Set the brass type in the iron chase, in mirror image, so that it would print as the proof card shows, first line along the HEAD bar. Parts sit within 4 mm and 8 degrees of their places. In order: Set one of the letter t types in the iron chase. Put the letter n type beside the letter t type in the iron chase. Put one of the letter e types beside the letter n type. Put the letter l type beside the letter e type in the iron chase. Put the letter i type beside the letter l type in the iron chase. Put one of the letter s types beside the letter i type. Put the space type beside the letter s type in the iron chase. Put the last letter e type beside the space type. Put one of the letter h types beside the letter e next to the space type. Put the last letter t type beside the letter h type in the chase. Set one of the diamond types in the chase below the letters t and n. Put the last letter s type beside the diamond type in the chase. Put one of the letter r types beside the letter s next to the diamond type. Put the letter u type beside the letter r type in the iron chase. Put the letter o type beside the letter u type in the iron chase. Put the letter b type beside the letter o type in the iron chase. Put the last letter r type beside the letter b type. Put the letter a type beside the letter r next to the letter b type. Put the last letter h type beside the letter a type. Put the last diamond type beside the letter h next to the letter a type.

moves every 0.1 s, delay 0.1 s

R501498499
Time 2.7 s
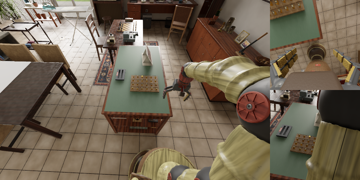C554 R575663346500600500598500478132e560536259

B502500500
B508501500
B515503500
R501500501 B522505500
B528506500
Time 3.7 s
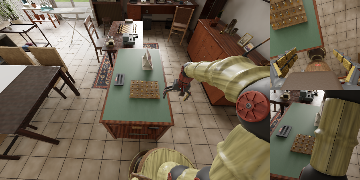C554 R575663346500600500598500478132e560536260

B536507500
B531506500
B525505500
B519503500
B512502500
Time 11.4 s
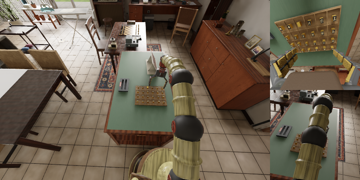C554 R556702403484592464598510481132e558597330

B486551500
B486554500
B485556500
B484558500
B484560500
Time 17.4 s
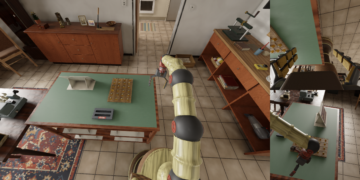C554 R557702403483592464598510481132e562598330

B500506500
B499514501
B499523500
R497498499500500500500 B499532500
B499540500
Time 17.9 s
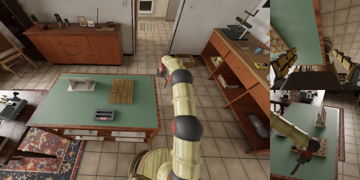C554 R555702403483592464598510481132e558598331

B498547500
B498553500
B498558500
B498562500
B497565500
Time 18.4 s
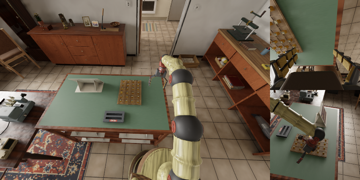C554 R556702403483592464598510481132e558598331

B497567500
B497566500
B498564500
B498562500
B498558500
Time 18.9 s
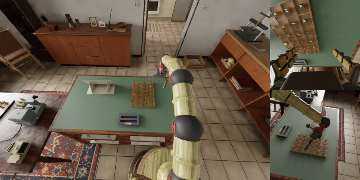C554 R556701403483592464598510481132e559598331

B498553500
B498546500
B498539500
B499531500
R502498498 B499523500
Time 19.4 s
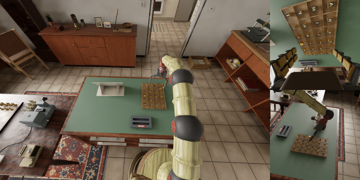C554 R557701403483592464598510481132e562597330

B499513500
hold
hold
hold
hold
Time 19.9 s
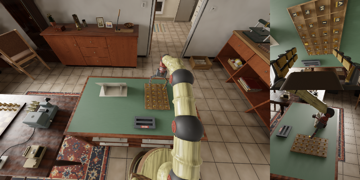C554 R557701403483592464598510481132e562598330

hold
hold
hold
hold
R499504485504497499460
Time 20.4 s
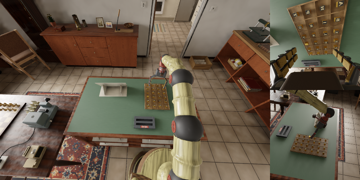C554 R556702403483592464598510481132e562598330

R496510471508494497460
R494513459511492496460
R494515455513492495500
R494519451514491495500
R493521446516489495460
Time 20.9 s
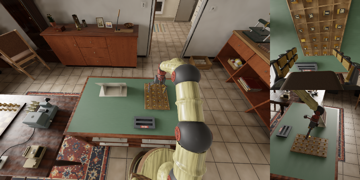C554 R554710385493598479600506494125e556575314

R494521448515490496460
R495518460512493497460
R497513476507495499460
R499507489503497500460
R500502497501500500460
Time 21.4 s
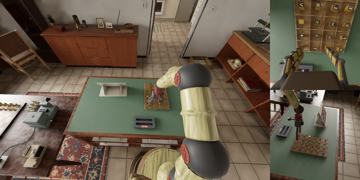C554 R551720366500600500600500509081e553567303

R501499499500501500460
R500498498499500500465
hold
hold
R501498500
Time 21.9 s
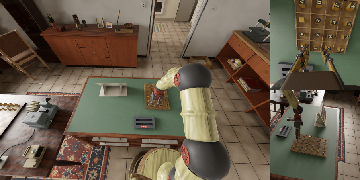C554 R551720365500600500600500509035e553567303

hold
R501498499
hold
hold
hold
R502505499
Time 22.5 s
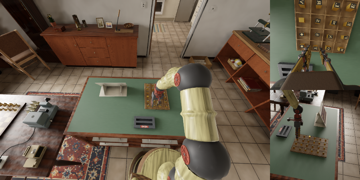C554 R551720365500600500600500509032e553567303

R503511500501501500500
R502512500
R501507500
R501503498
hold
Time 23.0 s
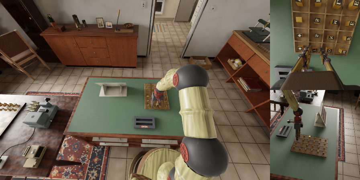C554 R552726366500600500600500508032e553570305

hold
R500498499500500500483
hold
hold
hold
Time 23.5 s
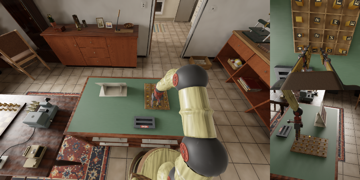C554 R552726366500600500600500508032e553570306

hold
hold
hold
hold
hold
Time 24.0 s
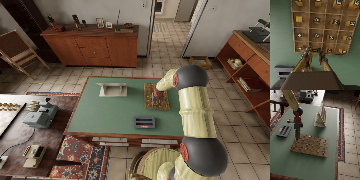C554 R552725366500600500600500508020e553570306

R501499498500500500494
hold
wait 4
R501491499
R501482499500501500500
R500474496500504501500
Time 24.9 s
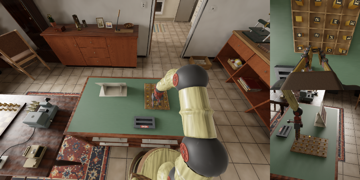C554 R552724365500600500600500508019e553568303

R498472490500509501500
R495479478500522502500
R492489465500535502500
R490497457501542503500
R489499454502545503500
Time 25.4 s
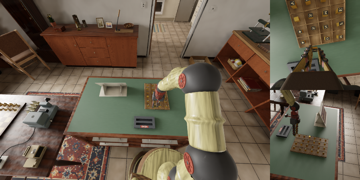C554 R549714354498600502595503468019e553558292

R489500453502547503500
R490499454502547503500
R490499457502544503500
R491500459502541502500
R492500464501536501500
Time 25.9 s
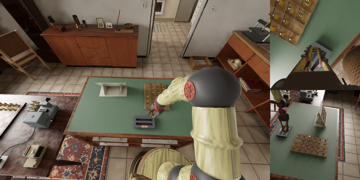C554 R543715331497600509539510408019e550551279

R493501468501532501500
R495501478501523501500
R498501489501511501500
R501500496
R501499499500501500500
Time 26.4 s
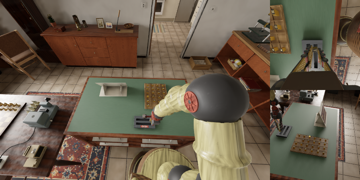C554 R541716320500599512499512401019e548550275

hold
hold
hold
hold
R501500499
